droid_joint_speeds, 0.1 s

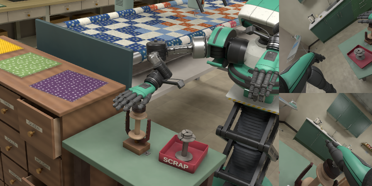R joints 88 57 -72 99 31 -53 59, 702 -261 152, 47 -4 -88, 88 -5 47, 30, tips 56 104 74, 27 144 97, 4 154 102, -17 144 98, -40 123 85. L joints 123 41 -76 105 79 -96 62, 525 103 308, 0 0 -100, -100 0 0, 96, tips 15 12 123, 21 -106 124, 4 -106 125, -13 -107 122, -28 -104 102. Torso joints 170. Base. Camera 1645 346 780, -76 -48 -43, -55 83 6

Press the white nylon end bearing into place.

[-0.05, 0.01, -0.08, -0.02, -0.10, 0.09, 0.10, 0.69, 0.000, 0.000, 0.000, 0.000, 0.000, 0.000, 0.000, 0.000, 0.000, 0.000, 0.000, 0.000, 0.000, 0.000, 0.000, -0.01, 0.00, 0.00, 0.00, 0.00, 0.00, 0.00, 0.00, 0.000, 0.000, 0.000, 0.000, 0.000, 0.000, 0.000, 0.000, 0.000, 0.000, 0.000, 0.000, 0.000, 0.000, 0.000, 0.002, 0.000, 0.000, 0.00]
